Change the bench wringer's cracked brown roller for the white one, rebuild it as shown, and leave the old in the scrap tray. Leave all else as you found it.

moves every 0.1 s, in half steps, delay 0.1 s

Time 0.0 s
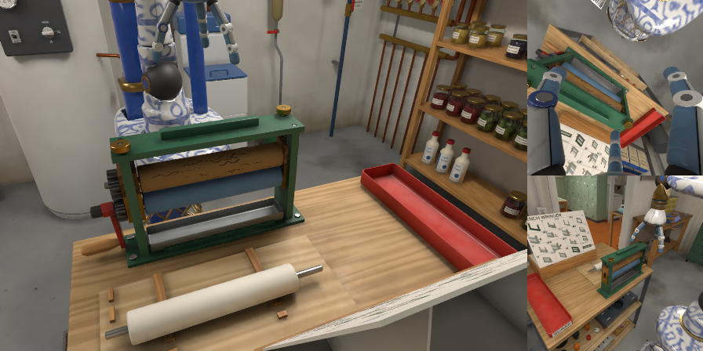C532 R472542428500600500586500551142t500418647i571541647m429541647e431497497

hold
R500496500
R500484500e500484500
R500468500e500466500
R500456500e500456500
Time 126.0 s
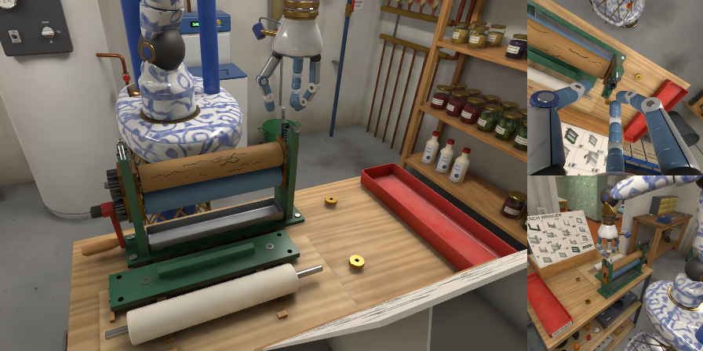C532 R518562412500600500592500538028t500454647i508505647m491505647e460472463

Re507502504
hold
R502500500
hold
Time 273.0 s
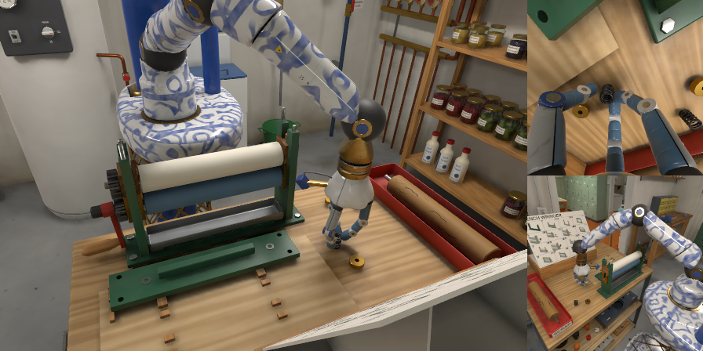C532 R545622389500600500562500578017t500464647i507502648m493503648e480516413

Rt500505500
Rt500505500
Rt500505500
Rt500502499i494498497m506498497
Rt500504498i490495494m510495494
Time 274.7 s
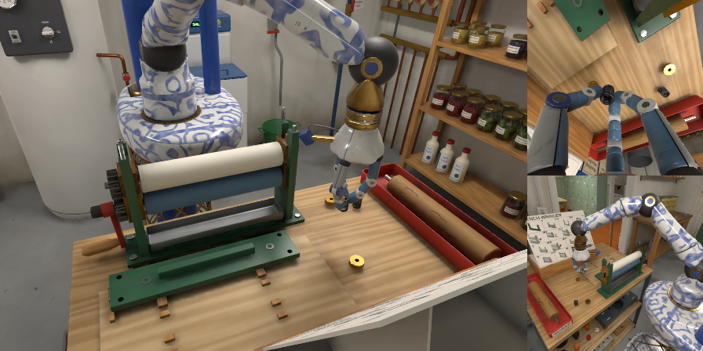C532 R545592389500600499562500578011t500471646i506502647m494502647e473501419

R498394500502508500500
R484398500502510500500
R465402500500512500500
R441414496500514500500
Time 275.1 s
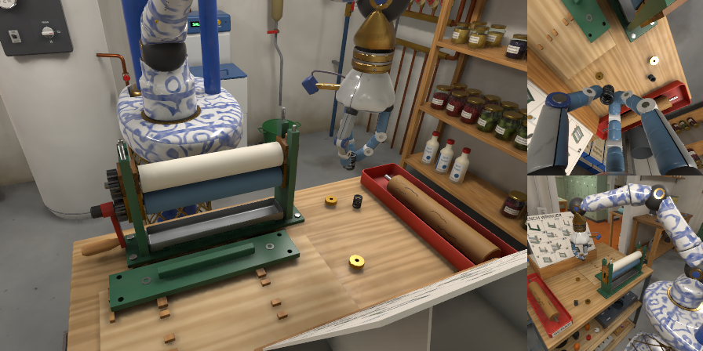C532 R542570389501600500567500574011t500471646i506502647m494502647e468493425

R423430495501514502500e442456525
R409446494501512502500e435458529
R401462494502512500500
R394478495502514500500
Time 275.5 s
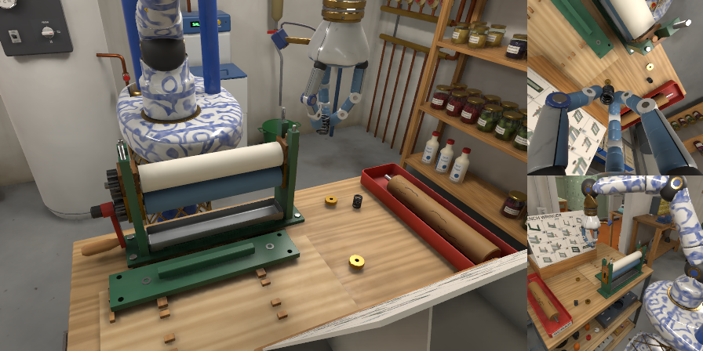C532 R525556387500600499574500568011t500471646i506502647m494502647e454483433

R392492494501514502500
R390498494501514502500
R390500494502512500500
R390500494500512500500
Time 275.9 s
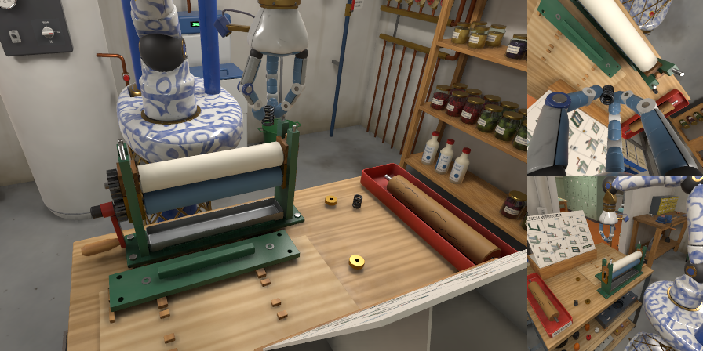C532 R505554386500600500580500561011t500471646i506502647m494502647e446477441

R390500494501514502500
R392500496501514502500
R392500494501512502500
R392498494500512502500
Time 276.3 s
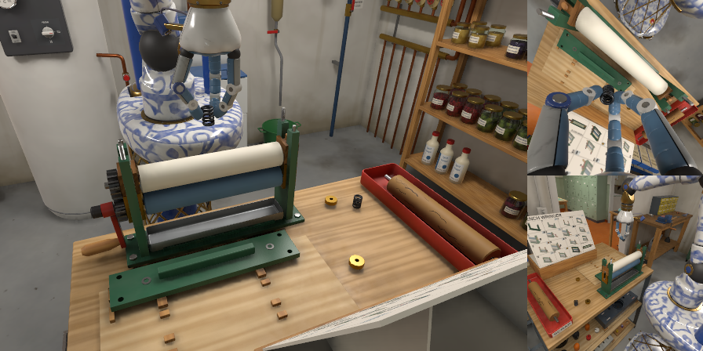C532 R478554384501600500586500552011t500471646i506502647m494502647e439472455

R392498494500512500500
R392498496502512500500
R398504495501512502500
R429526495500510502500
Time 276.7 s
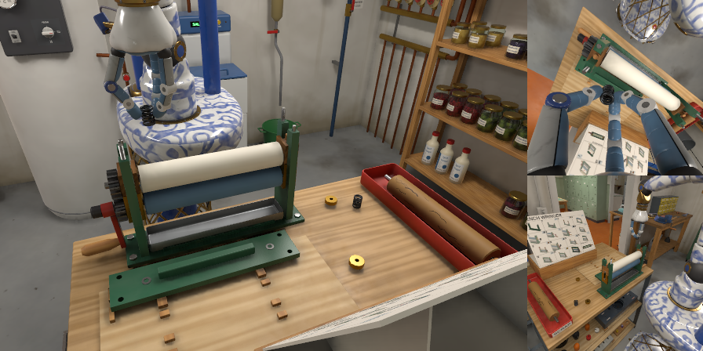C532 R457554383501600500590499545011t500471646i506502647m494502647e437471459

R462546497500508502500
R484542500
R496526501
R502512500
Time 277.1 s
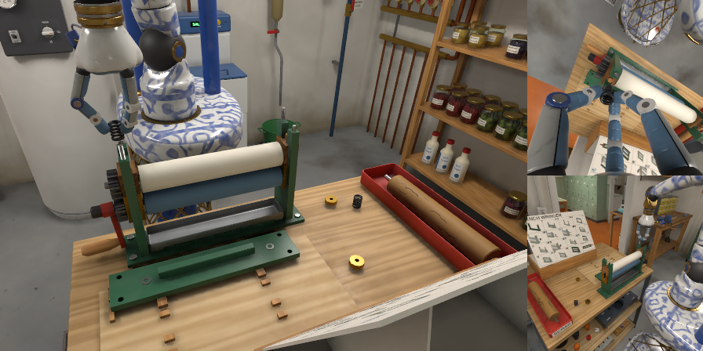C532 R447562382500600500592500539011t500471646i506502647m494502647e435471458

hold
R500500500
hold
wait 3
R500504500502500499500
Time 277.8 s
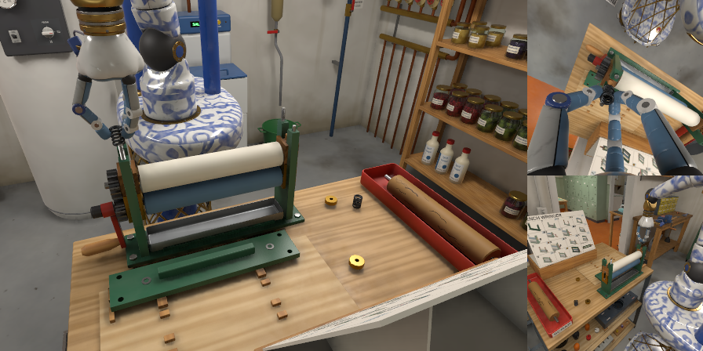C532 R447563382500600500592500539011t500471646i506502647m494502647e435471458

R500510500
R500518498505500497500
R500526500505500497500
R500532500
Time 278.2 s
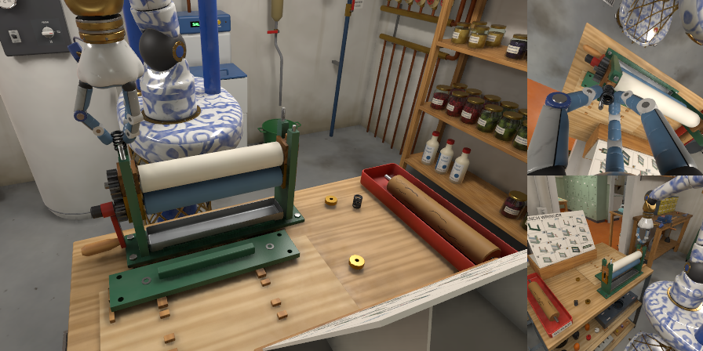C532 R447566382502600503592498539011t500471646i506502647m494502647e434472455

R500532500
R500528500e487504486
R500522500
R500514500
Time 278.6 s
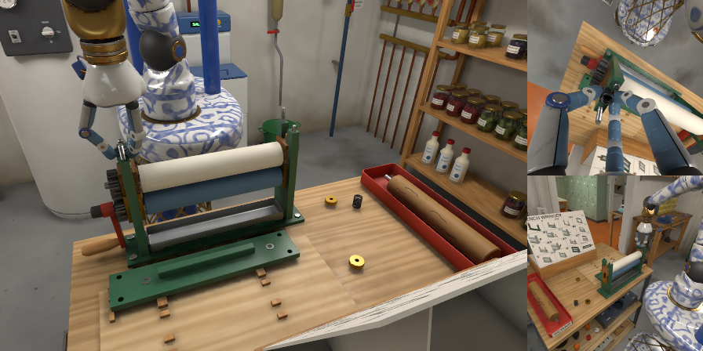C532 R447572382502600503592497539011t500471646i506502647m494502647e432473452

R500508500
R500504500
hold
hold
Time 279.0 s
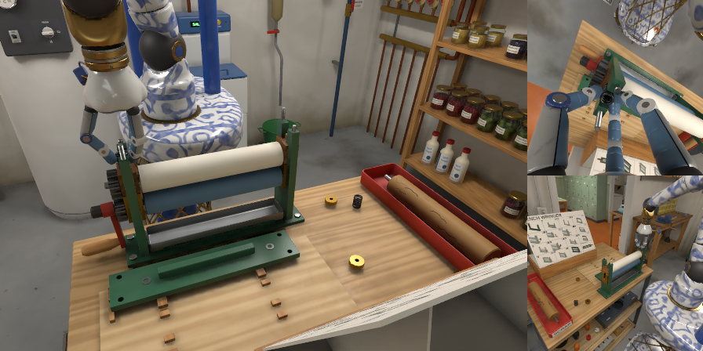C532 R447574382502600503592497539011t500471646i506502647m494502647e431473451

Rt500494500i502503500m498502500
Rt500493501
Rt500492501m498502500
Rt500492501i502502500m498502500
Rt500494500i501501500
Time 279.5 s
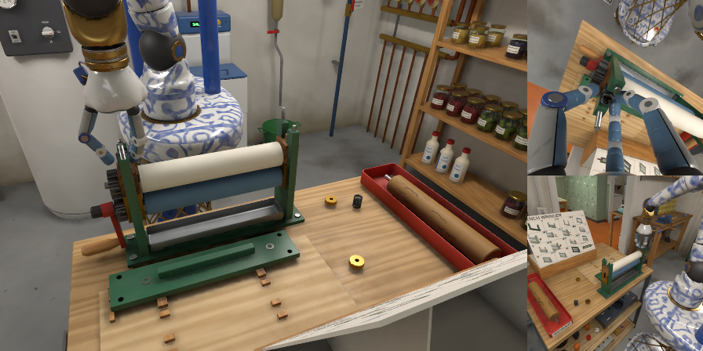C532 R447574382502600503592497539019t500464647i508504647m492504647e431473451

Rt500494499m499501499
Rt500494499m500500499
hold
Rt500497500
